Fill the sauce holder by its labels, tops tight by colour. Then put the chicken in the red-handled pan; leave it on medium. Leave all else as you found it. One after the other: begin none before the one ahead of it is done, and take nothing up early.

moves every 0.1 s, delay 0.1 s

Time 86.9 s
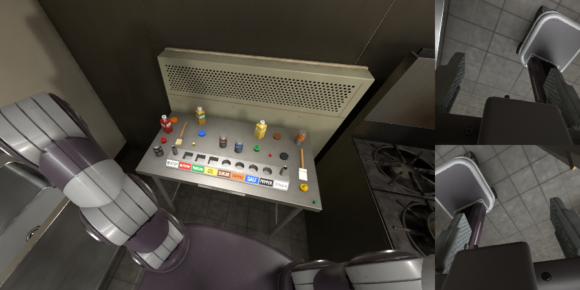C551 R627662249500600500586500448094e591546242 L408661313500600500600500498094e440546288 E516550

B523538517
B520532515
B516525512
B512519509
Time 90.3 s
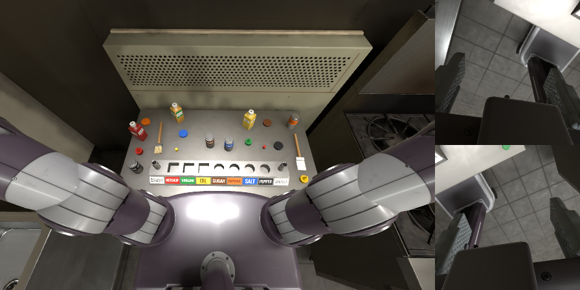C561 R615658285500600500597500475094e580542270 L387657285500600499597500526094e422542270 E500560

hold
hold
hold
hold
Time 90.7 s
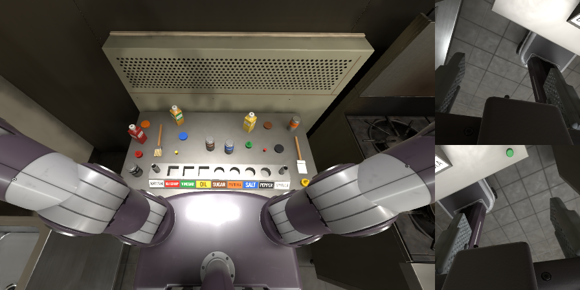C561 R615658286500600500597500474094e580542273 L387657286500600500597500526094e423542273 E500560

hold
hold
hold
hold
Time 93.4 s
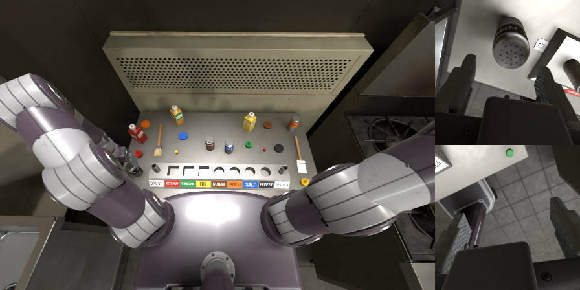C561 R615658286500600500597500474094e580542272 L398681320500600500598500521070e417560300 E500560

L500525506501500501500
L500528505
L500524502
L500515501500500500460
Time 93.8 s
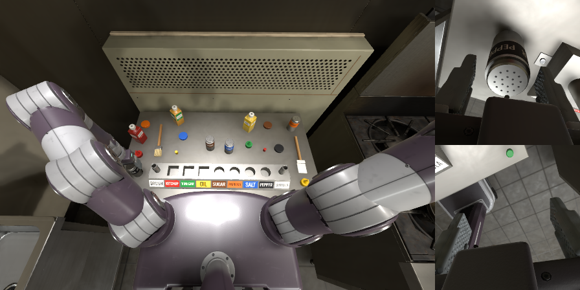C561 R615658286500600500597500474094e580542271 L398693322500600500598500521068e413569305 E500560

L500506500500500500460
L500501499500500500460
L500501499501500500490
L500499499500500500490
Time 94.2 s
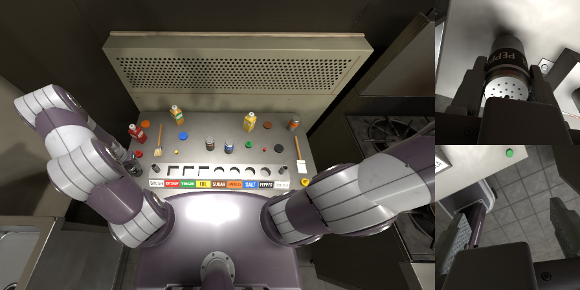C561 R615658286500600500597500474094e580542272 L398694322500600500598500521047e413571306 E500560

L500492499500500500490
L501480500
L505463500
L510449499500501500500
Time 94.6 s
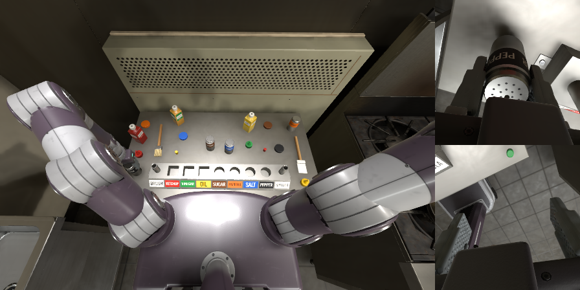C561 R615658286500600500597500474094e581542271 L399685322499600501598501521047e417563303 E500560

L522446498
L534450498499502499500
L545460499499502499500
L553471499500502499500
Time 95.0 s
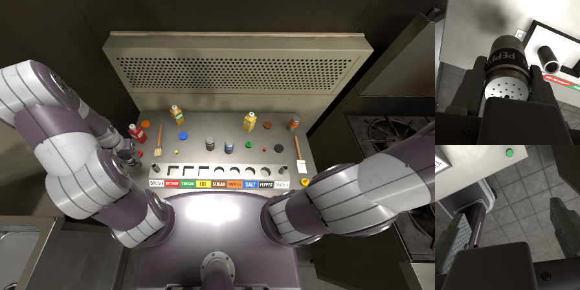C561 R615658286500600500597500474094e580542272 L412664322499600500598501519047e432547294 E500560

L558482498500502499500
L561490498500503499500
L562496498
L562500497500502498500
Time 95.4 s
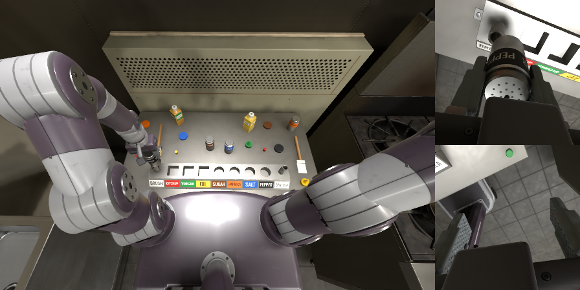C561 R615658286500600500597500474094e580542272 L438659322498600501599502516047e447541289 E500560

L561504497500503498500
L561507498499503498500
L561509498499503499500
L561510498500503499500
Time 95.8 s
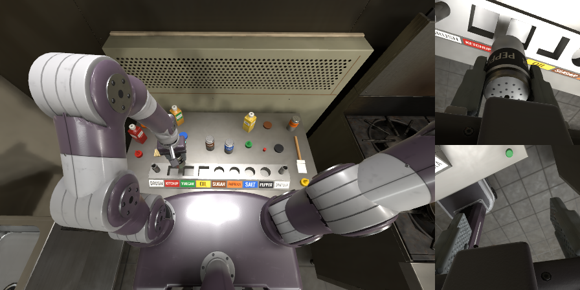C561 R615658286500600500597500474094e580542272 L465662322498600500599502511047e461543291 E500560

L561511498
L561512497500502498500
L561513497500503498500
L560514498500503498500
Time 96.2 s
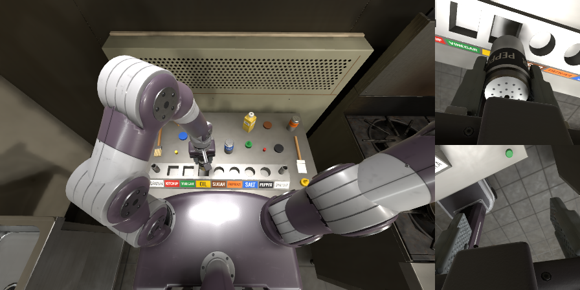C561 R615658286500600500597500474094e580542272 L495668321498600501600502507047e477549295 E500560

L560514498
L560513498500502499500
L560513497500503499500
L561513497
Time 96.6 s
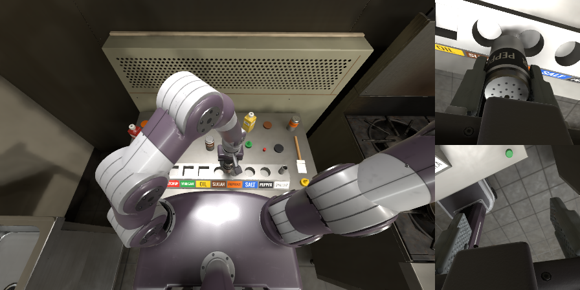C561 R615658286500600500597500474094e579542271 L522675321498600500600502504047e493558296 E500560

L561512497500502498500
L561511498
L559509498500502499500
L554507498
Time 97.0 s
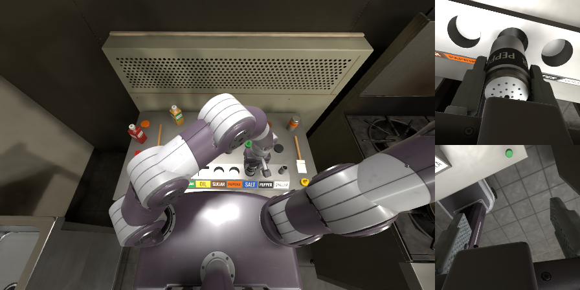C561 R615658286500600500597500474094e579542271 L548679321498600500600502502047e508570295 E500560

L541504498
L526501498
L512499499
L503499499
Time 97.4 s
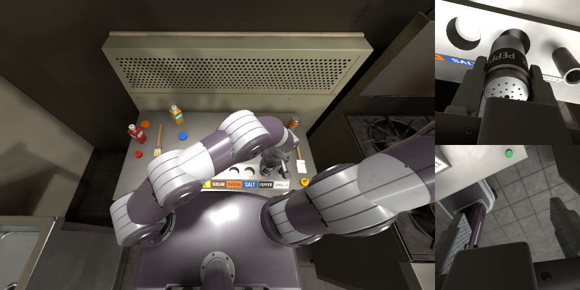C561 R615658286500600500597500474094e579542271 L558680321499600500600501501047e514576294 E500560

hold
hold
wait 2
L501501503
L502503505499501499500
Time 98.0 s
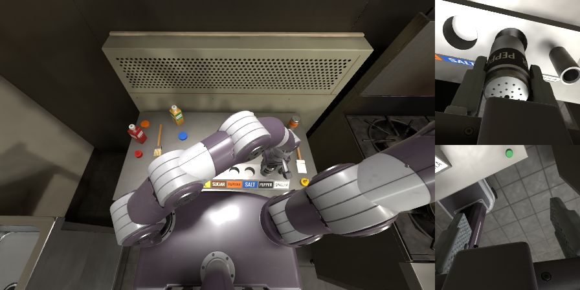C561 R615658286500600500597500474094e579542271 L558680321499600500600501501047e514577294 E500560

L501508504
L500513501
L499519500
L499522499
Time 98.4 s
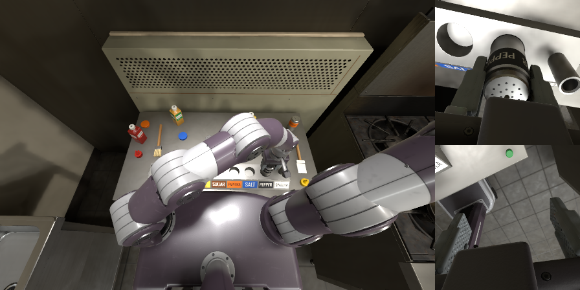C561 R615658286500600500597500474094e579542271 L559687322500600499600500501047e516582296 E500560

L498518499
L499511499
L499505500
hold
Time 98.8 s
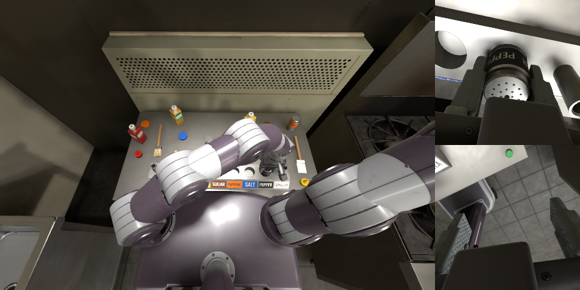C561 R615658286500600500597500474094e579542271 L559693322500600499600500501047e517587296 E500560

hold
hold
L499501499500499500512
hold
